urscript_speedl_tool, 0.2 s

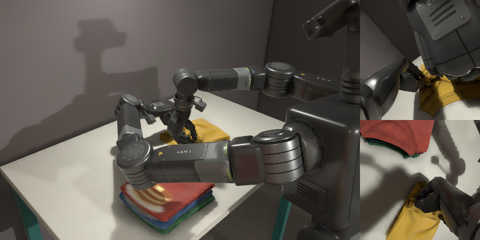R 54 585 919, 50 81 30, -74 58 -34, 1, tips 14 34 125, 20 49 125, 3 51 126, -13 47 122, -28 49 109. L 3 585 1027, 43 87 26, -70 50 -52, 1, tips 14 -36 125, 21 -53 126, 3 -51 126, -12 -47 122, -28 -49 109. Base. Camera 629, 1 48 88, 100 -3 0

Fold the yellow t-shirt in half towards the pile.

speedl(in_tool([-0.001, 0.000, -0.004, 0.00, 0.00, 0.00]), a=5) # right
rq_move(255) # right
set_thumb([0.002, -0.015, 0.003]) # right
set_index([0.002, 0.015, 0.005]) # right
set_middle([0.000, 0.010, 0.003]) # right
set_ring([0.000, 0.007, 0.001]) # right
set_little([-0.005, 0.010, 0.000]) # right
speedl(in_tool([0.000, 0.000, 0.000, 0.00, 0.00, 0.00]), a=5) # left
rq_move(255) # left
set_thumb([-0.002, 0.015, 0.005]) # left
set_index([0.002, -0.012, 0.009]) # left
set_middle([0.001, -0.014, 0.005]) # left
set_ring([0.000, -0.011, 0.000]) # left
set_little([-0.002, -0.009, 0.000]) # left
set_base([0.000, 0.000, 0.00])
